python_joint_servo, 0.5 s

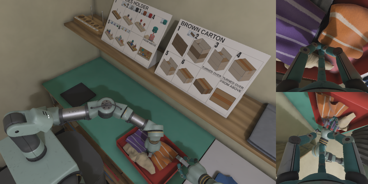R joints 80 77 -81 87 163 -77 -143, 500 -367 189, 29 79 -54, -94 34 -1, 35, tips 0 -26 147, 22 13 146, -22 12 146. L joints 90 -21 -110 50 -102 87 12, 496 -194 22, 0 -2 -100, 85 -53 1, 0, tips 0 3 147, 7 -4 148, -6 -5 147. Torso joints 295. Base. Camera 47 -437 1043, 53 46 -71, 70 -71 6
right.servo_j([1.393, 1.346, -1.406, 1.512, 2.849, -1.345, -2.489])
right.gripper.move(0.035)
right.move_thumb(0.000, -0.026, 0.147)
right.move_index(0.022, 0.013, 0.146)
right.move_middle(-0.022, 0.012, 0.146)
left.servo_j([1.568, -0.374, -1.923, 0.867, -1.777, 1.521, 0.203])
left.gripper.move(0.000)
left.move_thumb(0.000, 0.003, 0.147)
left.move_index(0.007, -0.004, 0.148)
left.move_middle(-0.006, -0.005, 0.147)
torso.move(0.295)
base.move(0.000, 0.000, 0.000)

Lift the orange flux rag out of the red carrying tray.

right.move_middle(-0.023, 0.012, 0.146)
left.servo_j([1.602, -0.346, -1.892, 0.924, -1.766, 1.517, 0.227])
left.gripper.move(0.041)
left.move_thumb(0.000, -0.023, 0.127)
left.move_index(-0.026, 0.016, 0.117)
left.move_middle(0.027, 0.016, 0.117)
